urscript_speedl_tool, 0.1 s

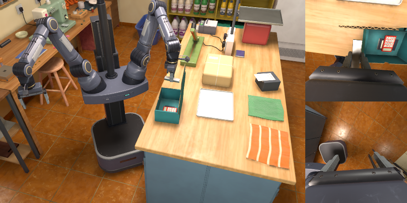R -654 933 1079, 0 100 0, -95 0 -33, 110. L 104 948 1320, 1 100 1, -23 1 -97, 26. Base. Camera 1938, -1 65 76, 100 2 0

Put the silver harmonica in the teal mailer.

speedl(in_tool([0.000, 0.000, 0.000, 0.00, 0.00, 0.00]), a=5) # right
rq_move(0) # right
speedl(in_tool([0.040, 0.185, 0.046, 0.03, 0.01, -0.09]), a=5) # left
rq_move(202) # left
set_base([0.000, 0.000, 0.00])
